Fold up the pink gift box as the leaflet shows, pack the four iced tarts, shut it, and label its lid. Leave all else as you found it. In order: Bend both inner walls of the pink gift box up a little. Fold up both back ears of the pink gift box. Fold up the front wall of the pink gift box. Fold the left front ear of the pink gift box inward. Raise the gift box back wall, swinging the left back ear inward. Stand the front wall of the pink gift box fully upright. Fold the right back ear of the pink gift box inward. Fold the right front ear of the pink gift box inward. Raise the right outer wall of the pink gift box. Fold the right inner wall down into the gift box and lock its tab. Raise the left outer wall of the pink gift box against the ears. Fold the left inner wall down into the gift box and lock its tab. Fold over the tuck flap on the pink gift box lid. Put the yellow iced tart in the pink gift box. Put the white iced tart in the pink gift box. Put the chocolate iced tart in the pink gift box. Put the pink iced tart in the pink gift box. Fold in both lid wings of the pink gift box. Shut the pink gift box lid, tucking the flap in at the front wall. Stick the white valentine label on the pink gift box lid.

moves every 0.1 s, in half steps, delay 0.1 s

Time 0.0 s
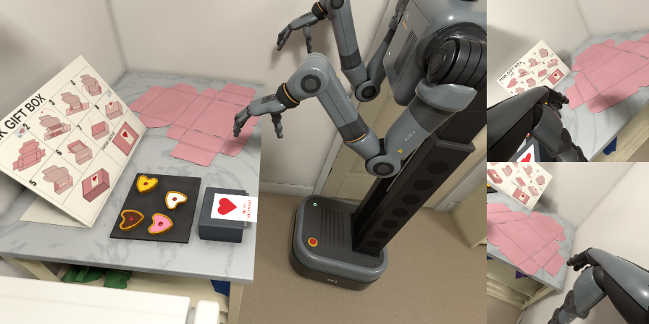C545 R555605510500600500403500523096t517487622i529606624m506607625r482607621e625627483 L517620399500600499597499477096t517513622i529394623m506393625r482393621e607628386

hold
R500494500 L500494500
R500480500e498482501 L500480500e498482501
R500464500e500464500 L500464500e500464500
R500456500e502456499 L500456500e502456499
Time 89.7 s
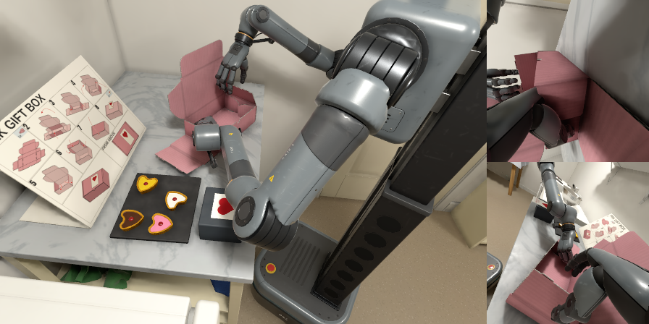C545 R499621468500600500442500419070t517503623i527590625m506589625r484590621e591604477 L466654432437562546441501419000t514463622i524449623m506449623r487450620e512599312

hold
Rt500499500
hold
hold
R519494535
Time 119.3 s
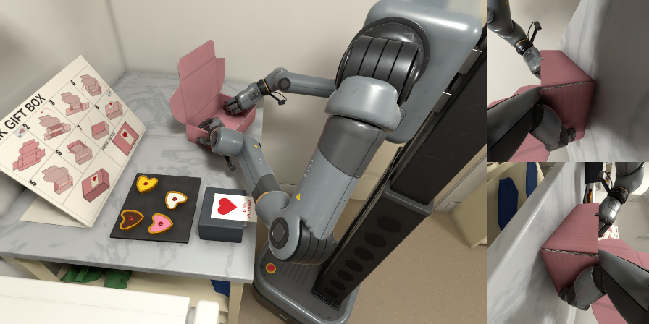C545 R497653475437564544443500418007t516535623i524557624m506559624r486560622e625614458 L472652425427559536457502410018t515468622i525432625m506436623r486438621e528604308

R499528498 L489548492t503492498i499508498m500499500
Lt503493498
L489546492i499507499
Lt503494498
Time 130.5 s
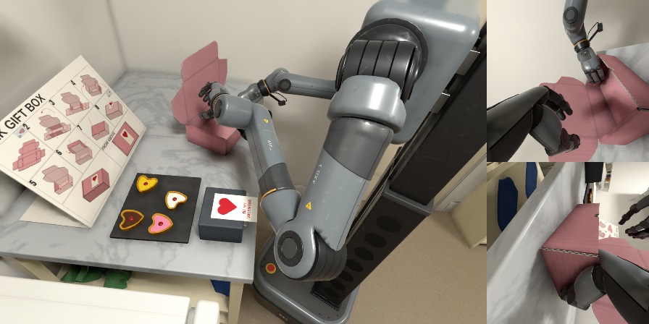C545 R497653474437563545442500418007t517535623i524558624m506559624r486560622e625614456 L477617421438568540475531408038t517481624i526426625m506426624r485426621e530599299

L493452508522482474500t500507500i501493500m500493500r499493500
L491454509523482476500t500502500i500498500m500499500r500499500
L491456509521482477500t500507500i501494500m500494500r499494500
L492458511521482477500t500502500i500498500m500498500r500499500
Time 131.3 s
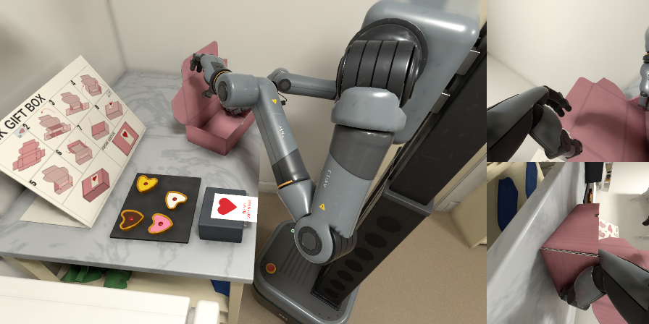C545 R497653474437564545442500418007t517535623i524558624m506559624r486560622e625614456 L476597425453573549516561423057t517490624i527416625m506416624r484416621e543611313

L490474515521482477500t500506500i500495500m500495500r500495500
L490476515521482477500t500502500i500498500m500498500r500498500
L489482517521482477500t500506500i501495500m500495500r500495500e528512551
L488488520521482477500t500502500i500498500m500498500r500498500e517508539
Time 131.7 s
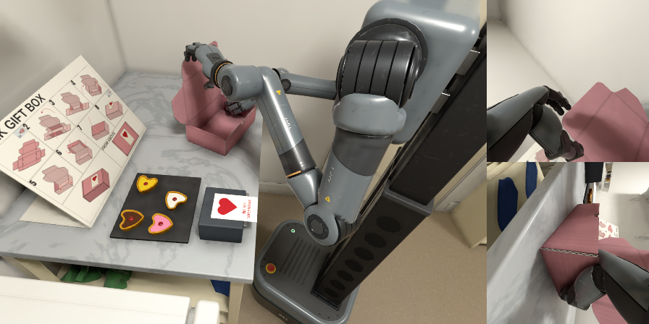C545 R497653475437564545442500418007t517535623i524558624m506559624r486560622e625614456 L475591427459573555537569438066t516494624i527412625m506412624r484412621e550616325

L486496524521480477500t500506500i500495500m500495500r500495500e517506539
L478502531521478479500t500502500i500498500m500498500r500498500e519506547
L458518548519474485500t500506500i501494500m500494500r499494500e507508562
L445530562516474489500m500496500e494506572
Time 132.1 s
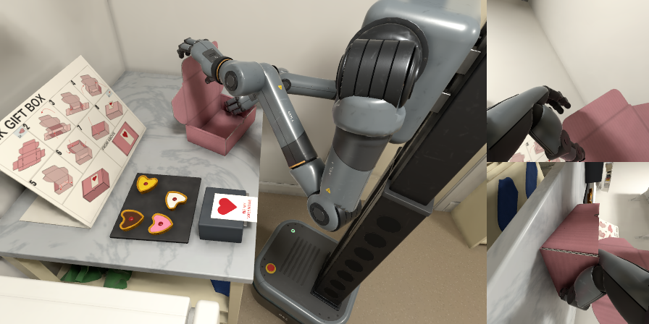C545 R497653474437563545442500418007t517535623i524558624m506559624r486560622e625614456 L471589432461570560557570456074t516499624i528408625m506408624r483408621e554617335

L460522547510484492500i500497500e493502550
Lr500499500e498500517
L495504503
hold
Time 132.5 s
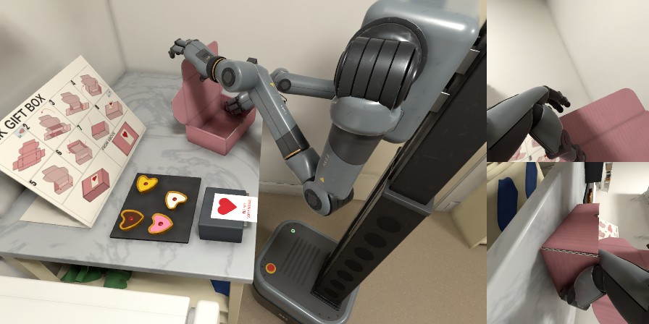C545 R497653475437563545442500418007t517535623i524558624m506559624r486560622e625614456 L465593440458568560564569466082t516503624i528404625m506404624r483404621e553618345

L494508506i500499500m500499500r500499500
L488526520e485500494
L477544533500500500500t501502500i500498500m500498500r500498500e469500490
L462546539e450500493
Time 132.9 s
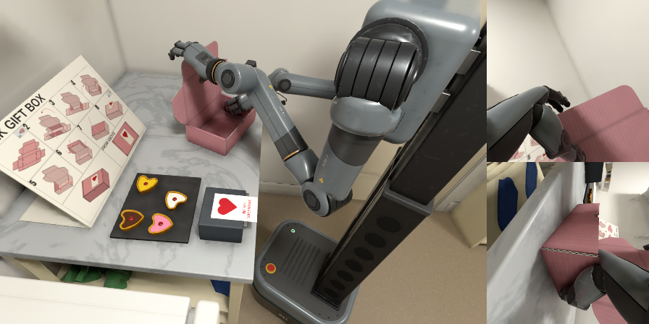C545 R497653475437563545442500418007t517535623i524558624m506559624r486560622e625614456 L464596442458568560564569466083t516503624i528403625m506404625r483403621e552618344

L452536538502500503500e443498500
L446530535506500510500e457498510
L444530531510500517500t500498500i500502500m500501500r500502500e485498527
L455540525511500519500t500495501i500503501m500502500r501506500e522500547
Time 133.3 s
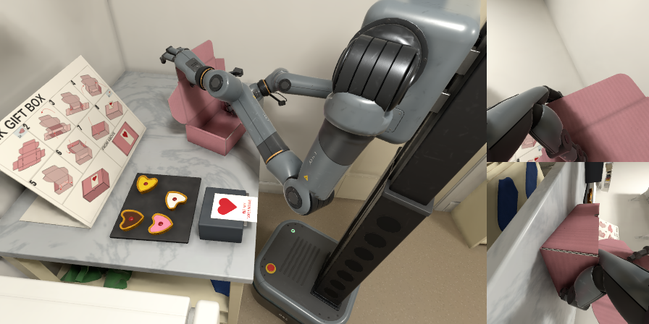C545 R497653474437563545442500418007t517535623i524558624m506559624r486560622e625614456 L455603449454563562560574469086t517505624i528402625m506402625r483402621e542618345

L467550518509500516500t499492501i500504501e546498562
L482546512t499492501i500505501m500502500e536498544
L489536509t499493501i499509502e518500520
L493522504498500501500t500495501m500502500e506502503
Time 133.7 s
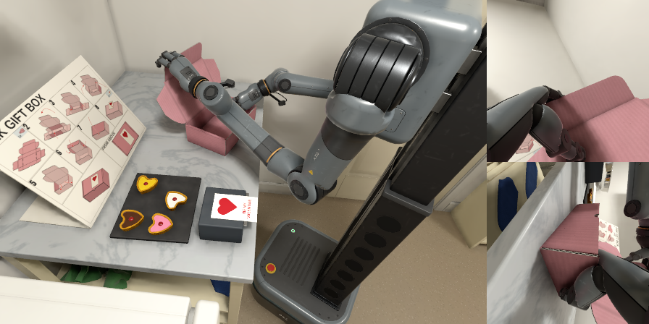C545 R497653474437563545442500418007t517535623i524558624m506559624r486560622e625614457 L449608452449556566553580473080t517498625i529398623m506404624r483408621e545617352

Lt500506499i499506501m500499500r500496500e498502497
Li499506501e491500489
Le491500489
Li499506501
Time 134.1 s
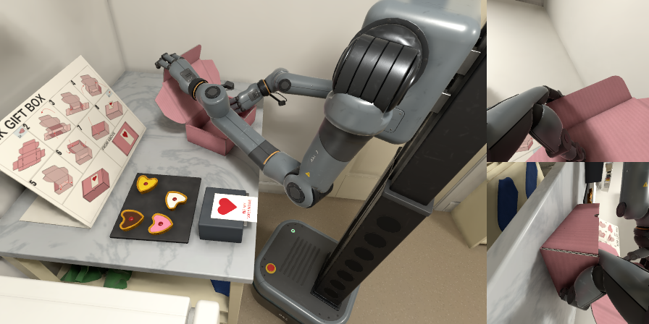C545 R497653474437564545442500418007t517535623i524558624m506559624r486560622e625614457 L449609452449556566552581472082t517501624i528401624m506404625r483404621e543618350

Li499507502
L496504505i499508502
hold
Li499508502
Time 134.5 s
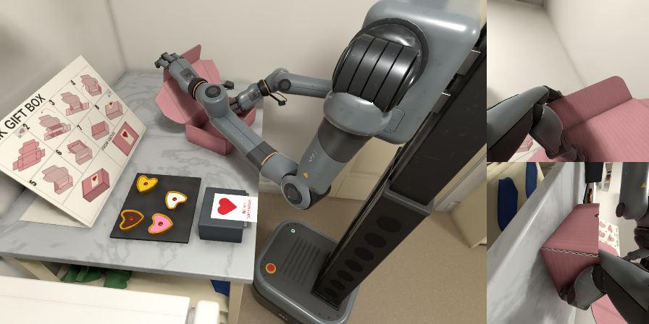C545 R497653474437563545442500418007t517535623i524558624m506559624r486560622e625614456 L449609452449555566552581472083t517503624i528402624m506404624r483404621e541618349

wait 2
Li499507501
Le502500499
Li499507501e488500486
Le475498475
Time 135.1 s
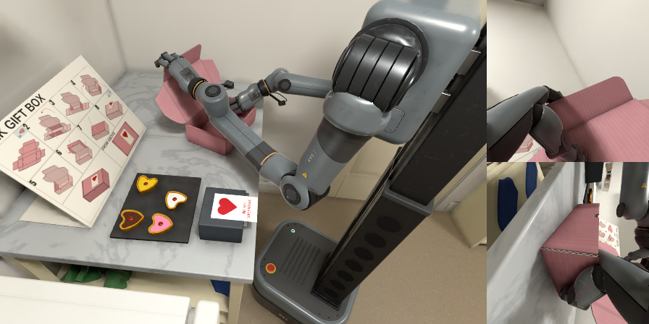C545 R497653474437563545442500418007t517535623i524558624m506559624r486560622e625614457 L449608452449555566552581473082t517503624i528405625m506404624r483404621e540618348

Le467494470
L496516505t500499500i500503501r500503500e468492472
L495536507501500502500t500495501m500502500r501506500e473492476
L495550507499500503500t500490501i500506501m500503500e470492475
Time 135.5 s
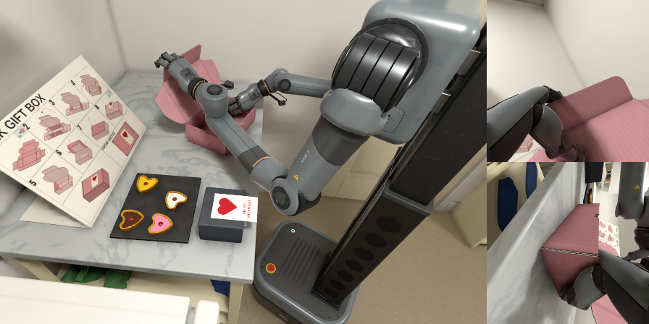C545 R497653474437563545442500418007t517535623i524558624m506559624r486560622e625614457 L449609452449555566552581473082t517503624i528405625m506404624r483404621e533616342

L497546506t500484501i499511501m500505500e469490474
L497532504t500488501e471490477
L500528504t500489500i499510501m500503500e479492482
L500526504500500500500t500497500i500505501m500501500e486494487
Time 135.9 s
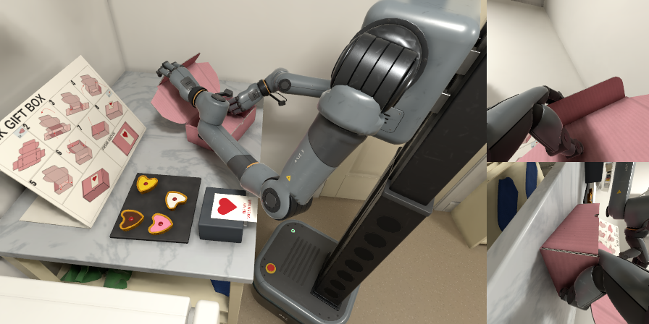C545 R497653474437563545442500418007t517535623i524558624m506559624r486560622e625614457 L448616452448554566551582473064t517489625i528409625m506408624r484410621e527614338

L499524503t500496500i500505501m500501500e490494490
L499522503t500498500i500504500e491494491
L500520504t501491497i499513498m500510499r500503500e491496491
L502520503t500490497i499516498m500513499r501509500e491496491
